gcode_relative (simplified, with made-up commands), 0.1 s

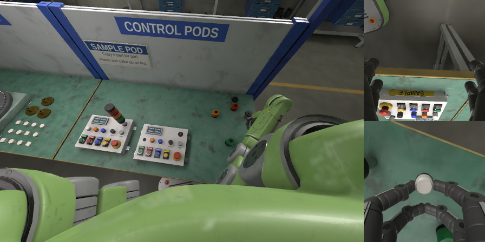R 340 -508 68, 0 0 -100, -100 -3 0, 19, tips 18 -17 146, 18 18 146, -18 5 141, -18 -5 141. L 151 574 125, 31 -9 -95, 28 96 0, 126, tips 18 74 147, 18 -74 147, -18 -74 147, -18 74 147. Base. Head -10 62. Camera 94 -12 777, 46 -8 -88, -18 -98 0

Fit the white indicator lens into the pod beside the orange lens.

T1 G91 G1 X13.9 Y23.6 Z3.1 A0.0 B0.0 C0.0 S4.2
T1 M100 (index) 0.0 0.9 1.1
T1 M100 (middle) 0.0 1.9 0.6
T1 M100 (ring) 0.0 -1.8 0.5
T2 G91 G1 X-0.1 Y0.4 Z-0.2
